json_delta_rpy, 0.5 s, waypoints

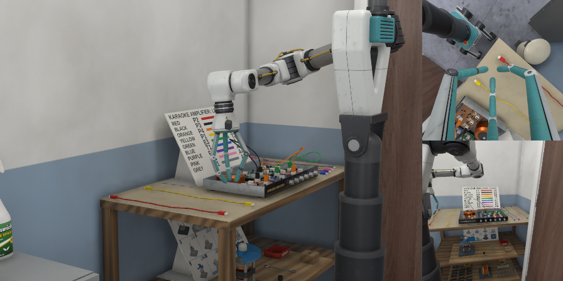R 396 64 949, -11 0 -99, 98 16 -11, 25, tips 0 -19 199, 16 9 199, -16 9 199. Base. Camera -606 1649 1345, 55 -82 -15, -83 -56 0

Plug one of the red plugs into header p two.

{"arm": {"position": {"x": -0.7, "y": 44.0, "z": -64.6}, "rotation": {"roll": -1.0, "pitch": 0.2, "yaw": -6.5}, "thumb": {"thumb_x": 0.0, "thumb_y": -0.2, "thumb_z": 0.1}, "index": {"index_x": 0.2, "index_y": 0.1, "index_z": -0.1}, "middle": {"middle_x": -0.4, "middle_y": 0.5, "middle_z": -0.3}}}
